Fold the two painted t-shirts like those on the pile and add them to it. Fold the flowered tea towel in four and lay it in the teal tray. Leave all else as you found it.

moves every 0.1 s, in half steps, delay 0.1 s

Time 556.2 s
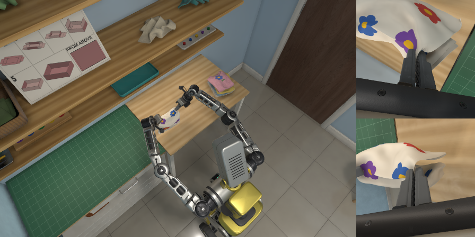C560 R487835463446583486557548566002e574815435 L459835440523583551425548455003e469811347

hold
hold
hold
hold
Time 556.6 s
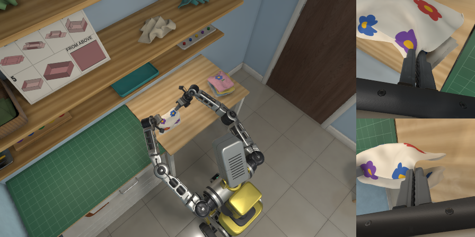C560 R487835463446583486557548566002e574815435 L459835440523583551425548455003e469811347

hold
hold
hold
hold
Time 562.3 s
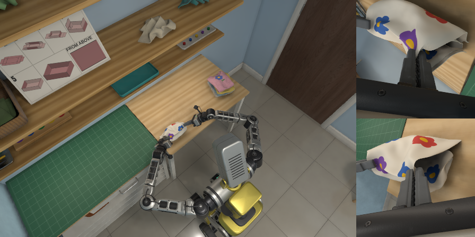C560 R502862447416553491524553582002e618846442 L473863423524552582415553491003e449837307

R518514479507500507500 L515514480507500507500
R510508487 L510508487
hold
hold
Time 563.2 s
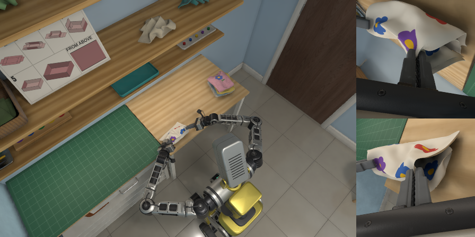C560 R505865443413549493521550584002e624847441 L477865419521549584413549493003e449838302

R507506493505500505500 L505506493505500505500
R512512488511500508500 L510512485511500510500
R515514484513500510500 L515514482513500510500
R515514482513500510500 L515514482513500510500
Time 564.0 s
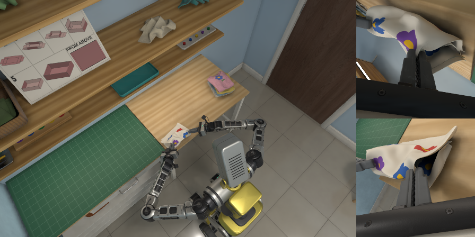C560 R510870437408539500516539591002e632850438 L482870413516539591408539500003e450845295

R515514482513500510500 L515514482513500510500
R513512482513500510500 L515512482514500512500
R513512484514500512500 L515512482514500512500e520548475
R515514484514500512500 L513514484514500512500e525554474
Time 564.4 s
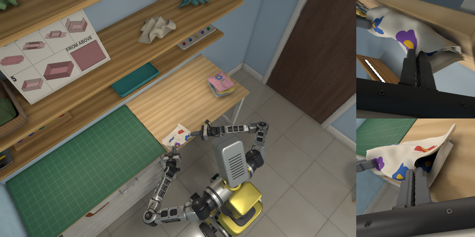C560 R513873433405531503513531594002e637854434 L485873409513531594405531503003e453853290

R515514482514500512500 L515514484514500512500e529556474
R515512484514500512500 L515512484514500512500e535560473
R510510485513500510500e517538470 L512510486515500510500e541560474
R508508489513500510500e513536472 L508508489513500510500e542556476
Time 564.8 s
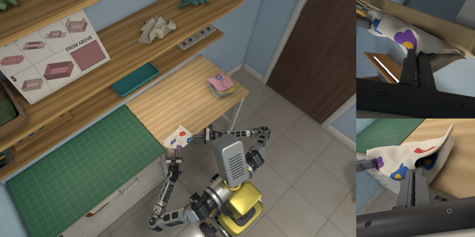C560 R516875430403522506511523597002e642861429 L488875406511523597403523506003e459865284

R508506491513500510500e511534471 L508506491513500510500e542552480
R508506491511500510500e511530471 L507506493513500510500e541546482
R506506491511500510500e509530471 L507506493513500510500e539540484
R507506493511500510500e508526473 L506506491511498510500e537532486
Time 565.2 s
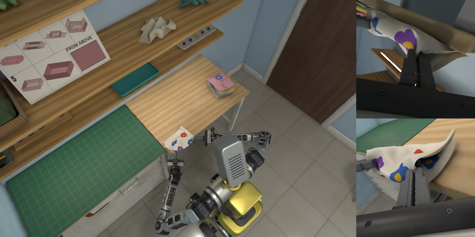C560 R518877428401515507510515598002e644868422 L489877404510514598401514508003e468876280

R505504495507500505500e505516483 Le524520490
L502502498
hold
hold
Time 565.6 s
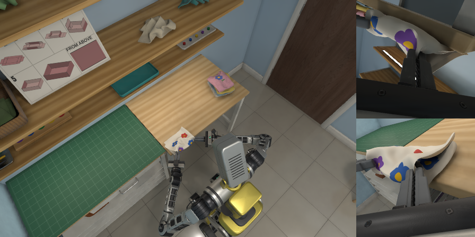C560 R519878427401510508509510599002e645872419 L490878403508510599401510508003e473881277

hold
hold
R500500500500500500506 L500500500500500500510
L500498498500500500504
R502500500500500500505
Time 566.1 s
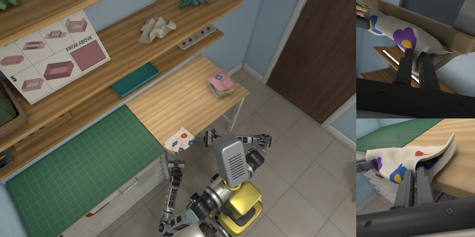C560 R519878427401510508509510599007e645872419 L490878402509510599401510508013e473881277

L498500498500500500497e505504497
R502500500500500500506e503506494 L498500498500500500512e507506497
R502500500e503506492 L500500498
R508498499e507500493 L499498492
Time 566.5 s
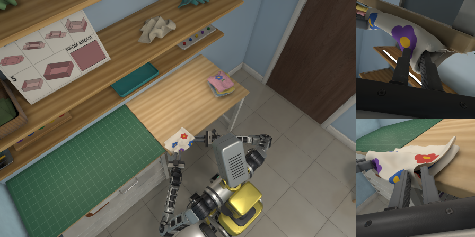C560 R519878427401510508509510599018e646872418 L490878402509510599401510508017e474881277

R516498499e517494493 L499498484
R523498498500500502503e522490491 L498498477500500500503
R525498498e524486492 L498498477
R525498498500500500500e524484492 L498498475
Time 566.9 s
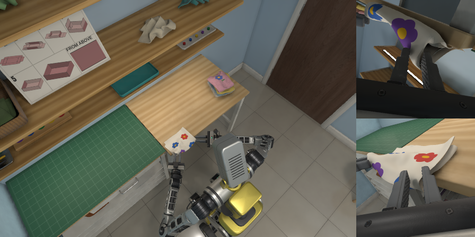C560 R523877426401510508509510599021e649871416 L490877398509510599401510508020e474880274

R525498498e522486489 L498498475
R518498499e517490493 L499498482
Re507494497
L498500500500500500503
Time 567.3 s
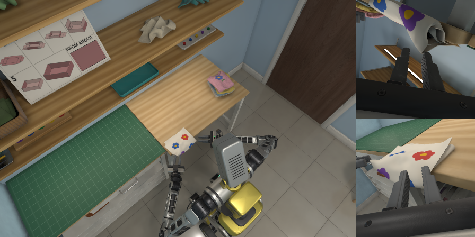C560 R528877426401510508509510599021e654868415 L490877394509510599401510508020e474877268

L500500500
hold
L500500500
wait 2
B495500500
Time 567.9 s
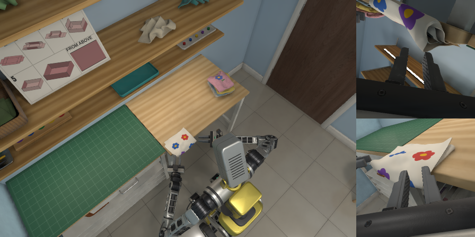C560 R527877426401510508509510599021e654868414 L490877394509510599401510508023e474877268

B483500500
B468500500
B456500499
B451500499
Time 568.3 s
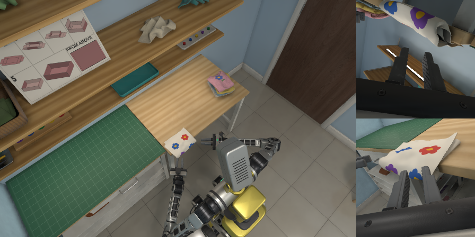C560 R532877421401510508509510599021e658868409 L494877389509510599401510508023e479877263

B454500500
B465500500
B482500500
hold
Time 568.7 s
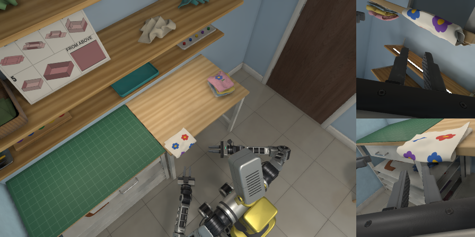C560 R545876405401510508509510599021e671868394 L507877373509510599401510508023e491877248

hold
hold
hold
hold
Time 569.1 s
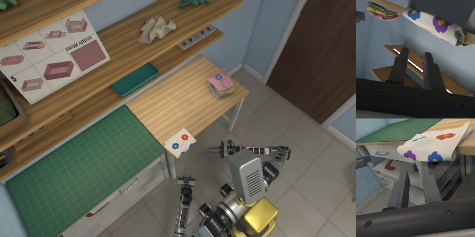C560 R545877405401510508509510599021e671868394 L507877373509510599401510508023e491877248

R498498502498500500507 L498498502498500500504
R492482511493504495500 L490482509493496493500
R485466520485508490511e481504515 L481466515490492486510
R482458521484510489500e475508518 L477458519486490486500
R482460521482508487505e470504523 L476458520484490485505
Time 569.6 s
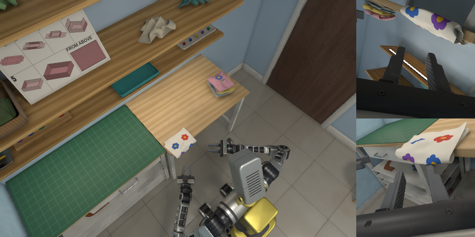C560 R543873408402514511513515598034e669868396 L505873375506514599401515504033e489876250

R482458523482508487500e465500527 L479458519484492483500
R482458523484510487506e461500530 L477458519486492484506
R482460523484510489500 L477460519486490486500
R482460521481510491504 L479460517486490484504
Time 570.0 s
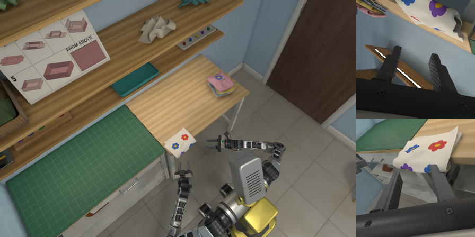C560 R540865412404523514520525595044e662869401 L500865379503523597403525496044e483873259

R489462516478510496500 L486462512493490481500
R495468507477512504504 L490468509502488476505
R495470505476514510500 L495470505506486475500
R495470505476514510505 L495470505506484475504
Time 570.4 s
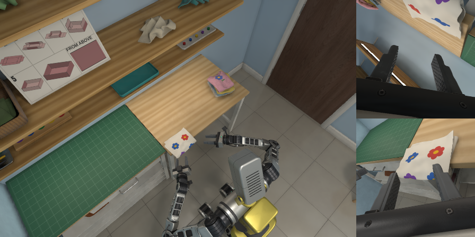C560 R537856416406530518529540587053e654870405 L496856382498530596410540486053e480872267

R495470505474514510500 L497470506504486474500
R495470505474514510504 L497470506506486475504
R495470505476514510500 L495470505506486475500
R495470505476514510505 L495470505506486473505
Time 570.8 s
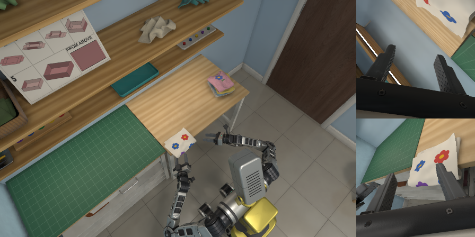C560 R536849417406526522534558574062e648874405 L496849383493527596421558478061e482876273

R495470505476514508500 L495470505506486475500
R497472506476514508503 L497472506506486475503
R498476502476512512500 L497476504506488473500
R498480500475510514504e481514493 L500480502508490473504
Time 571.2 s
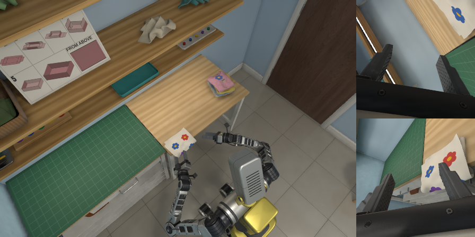C560 R535843418407524528536573558070e640877405 L495843384488524596437573474069e484878281

R498484500475510514500 L502484500510492475500
R498484500475510514503 L500484500510492475503
R498484498477508515500 L500484500510490473500e525522522
R500484498477508515503 L502484502512490474504e528522525
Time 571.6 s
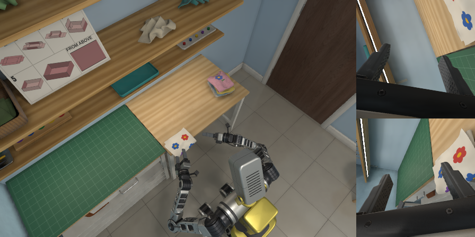C560 R534840418407520530532585542076e635880403 L495840384486521597452584475076e487881285

R500484500475510514500 L502484502512490476500e524518524
R498484500475510514504 L500484500510492475503e522514524
R498482500477508515500 L500484500510492473500
R500484500477508515503 L500484500510490473504
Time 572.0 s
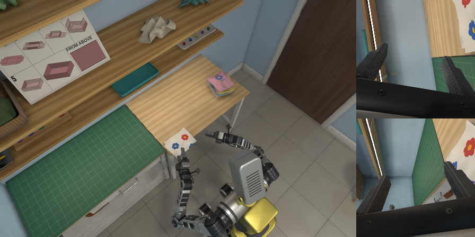C560 R534836418407516533525594524083e630884400 L495836385483516597472594480083e493886290

R500484500477510515500 L502484500510490475500
R500484500475510514504 L500484500510492475503
R500484500475508516500 L500484500510492473500
R500486500477508515500 L500484500510492475500
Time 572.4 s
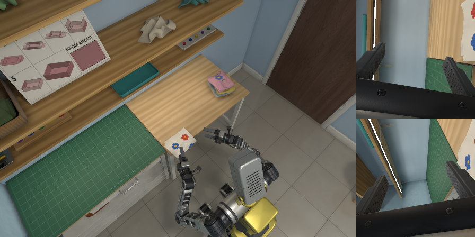C560 R534832418408512537515599506090e623887397 L495832385479512597492599486090e498888296

R500490498487506508500 L500490500507494485500
hold
R498500500
hold
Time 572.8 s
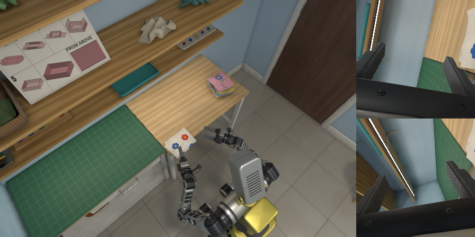C560 R534830418409510540507599492091e618888395 L495830385476509597507599492090e501889299

hold
hold
R500502500 L500502500
R500510500e506508503 L500510500e503510505
R502520500e505520505 L500520500e503522505
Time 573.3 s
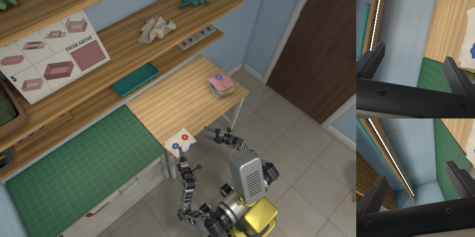C560 R534830418409509540507599492091e618888394 L495830385476509597507599492090e501889299

R500530500e502530502 L500530502e499532504
R500538500e500538500 L500538500e500538500
R500548500e503546494 L500548500e503546494
R500552500e508550491 L500552500e504548490
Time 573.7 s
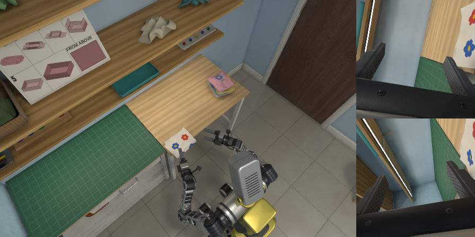C560 R534838418409510540507599492091e619894395 L495838385476509597507599492090e502896299

R500546500e505544495 L500546500e503544496
R500542500e502540500 L500542500e500540500
R500540500e500540500 L500540500e500540500
R500538500e498540500 L500538500e498538502
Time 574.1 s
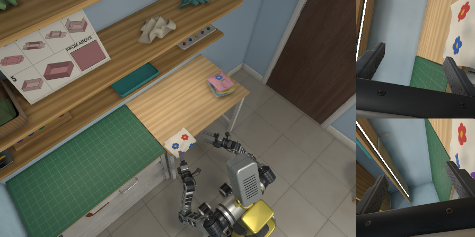C560 R534847418409509540507599492091e620904394 L495847385476509597507599492090e502906298

R500540500e500540500 L500540500e500540502
R500542500e500542500 L500544500e500542500
R500540500e498542502 L500540500e500542502
R500540500e498540502 L500540500e500540502
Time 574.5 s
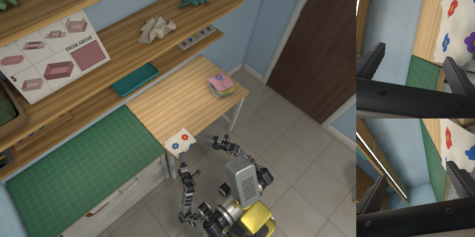C560 R534857418409510540507599492091e620913394 L495857385476509597507599492090e502915298

R500542500e500542500 L500542500e500540500
R500544500e502542498 L500544500e500542500
R500542500e500542500 L500542500e500542500
R500540500e500540502 L500540500e500540502
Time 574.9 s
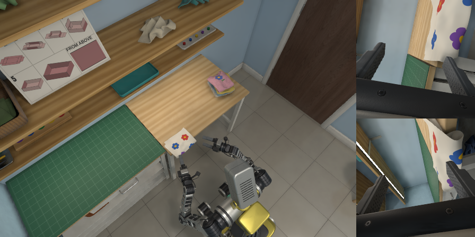C560 R534866418409510540507599492091e620922394 L495866385476509597507599492090e502924298

R500540500e500540500 L500540500e500540502
R500540500e500540500 L500540500e500540500
R500538500e498540500 L500538500e498538502
R500538500e498540502 L500540500e498538502
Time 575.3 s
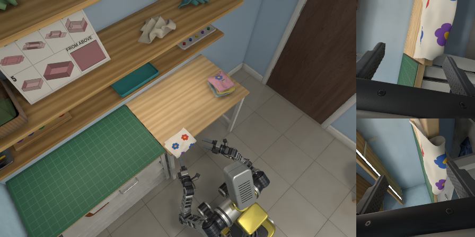C560 R534874418409510540507599492091e620931394 L495874385476509597507599492090e502933298

R500538500e498540502 L500540500e497540504
R500534500e495536507 L500534500e496536510
R500524500e494528509 L500522500e496526512
R500514500e497514504 L500510500e497514508
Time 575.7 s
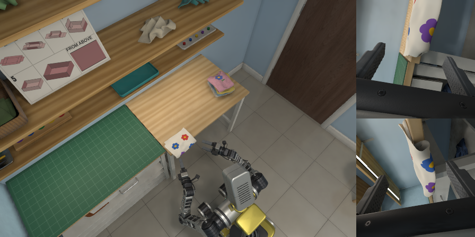C560 R534883418409509540507599492091e619940394 L495883385476510597507599492090e502941299

hold
R500500500
hold
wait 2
R485502508 L495502515
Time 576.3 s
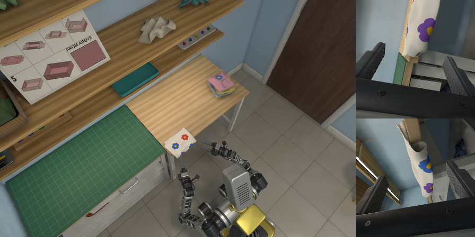C560 R534883418409510540507599492091e619941395 L495883385476509597507599492090e501943300

R469502515 L493502531
R463502516 L490502537
R465502517 L490500537
R465502517 L490500537
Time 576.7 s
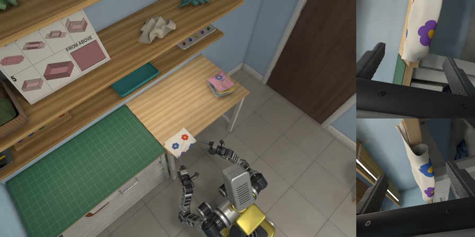C560 R529884420409510540507599492091e615941395 L493884390476509597507599492090e501942303

R465502517 L490500537
R465500517 L490502535
R465502517 L490502535
R465500517 L490500537
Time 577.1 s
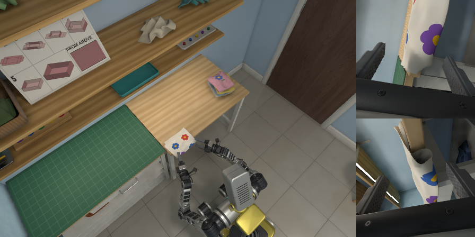C560 R522884423409510540507599492091e610939396 L492884397476510597507599492090e501940307

R467500515500500500495 L491500533500500502495e507492521
R480498509 L495498519e506496515
R495496503500500502494 L499496506500500500494
R502494498 L502494498
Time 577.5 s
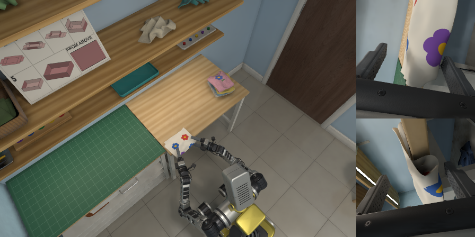C560 R515884427409510540507599492086e606937396 L489884405476509597506599492085e502938311

R503492496500500500500 L502492498500500500497
R503492496 L503492496
R505490495500500500495 L503492496
R507488493 L503492494
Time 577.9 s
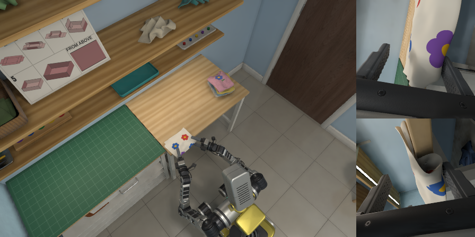C560 R515883427409509540507599492080e605937397 L490882404476509597506599492077e501937312

R507488493 L505490495500500498495
R505488493 L505490495
R505488493500500500495 L505488495500500500500
R505488493e503492509 L505486495
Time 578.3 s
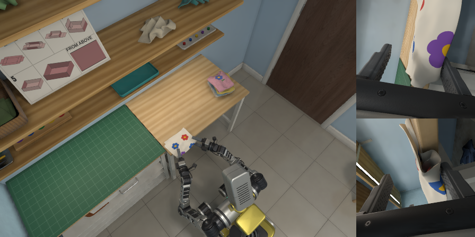C560 R516880425409509540506599492075e604936397 L491880403476510597507599492072e501936312

R505488495 L505486495500500500496
R503486496 L505486495
R502486498500500500496 L502488498
R502486498 L500488500
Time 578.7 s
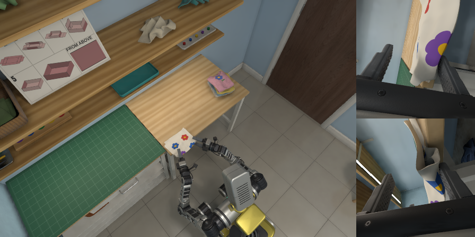C560 R517878424409509540506599492070e604934399 L492877402476509597507599492068e500935314

R500488498 L500488500
R500492500 L500490498
L500498500500500500497
L500500500
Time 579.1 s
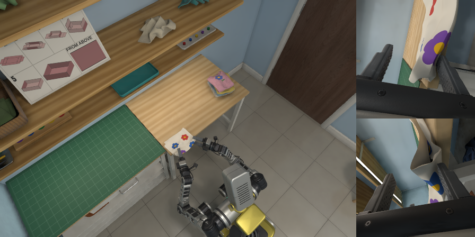C560 R518875424409509540506599492066e603933400 L492875402476509597507599492068e499933315

hold
hold
hold
R500504500500500500505
R498508500500500500509
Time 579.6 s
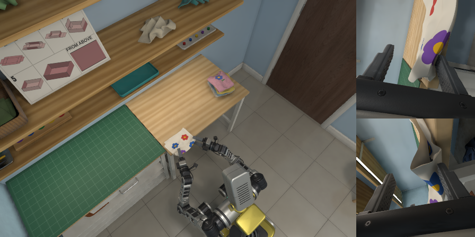C560 R518875424409509540506599492066e603933400 L492875402476509597507599492065e499933315

R496510499
R496510499
R493506503
R489502504
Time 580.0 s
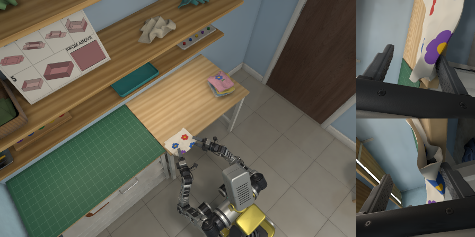C560 R517877424409509540506599492075e603934399 L492875402476509597507599492065e499933315

R485502506
R485502506
R487500506 L500500502
R487500506500500500495 L500500502500500500497
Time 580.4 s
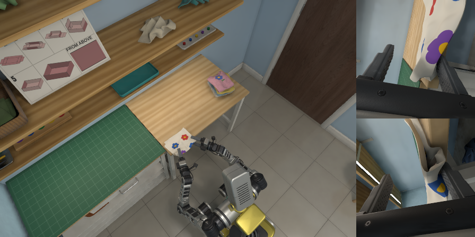C560 R514877425409509540506599492075e602933399 L492875402476509597507599492065e499933315

L500502500
R498496500500500500490 L500504500500500500497
hold
R502494500500500500490 L500504500500500500497
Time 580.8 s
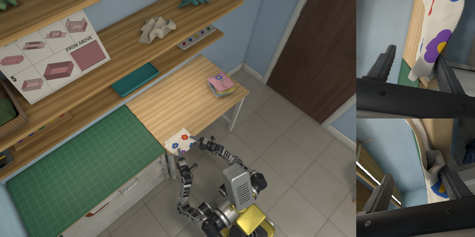C560 R513877425409509540506599492070e601933399 L492875402476509597507599492059e499933315

R502494500 L498504500
R500496498500500500494 L498504500500500500494
R500500498 L500504500
R500504498500500500494 L500506500500500500495
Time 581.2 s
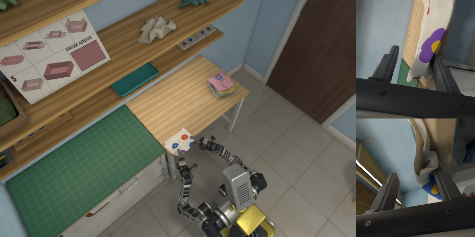C560 R513876425409509540507599492054e600932399 L492876402476510597507599492050e499934314

R502506498 L500506500
R502506498500500500494 L500506500500500500495
R502506500 L500506500
R500508500500500500493 L500506500500500500494
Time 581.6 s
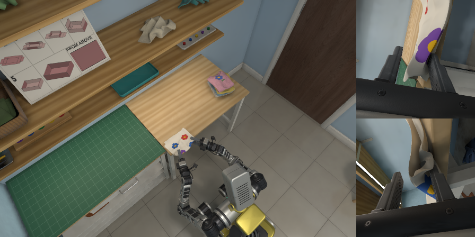C560 R513877425409509540506599492042e601933399 L492877402476509597507599492040e500935314

R500508498 L500506500
R500506498 L500506500
hold
hold
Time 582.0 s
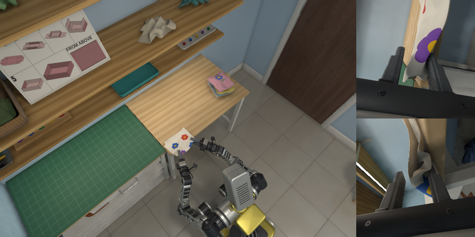C560 R513878425409509540506599492035e602934398 L492879402476510597507599492034e500935313

hold
R505500497
R507498493 L502498498
R507498493 L505498497
R507498493 L505498497
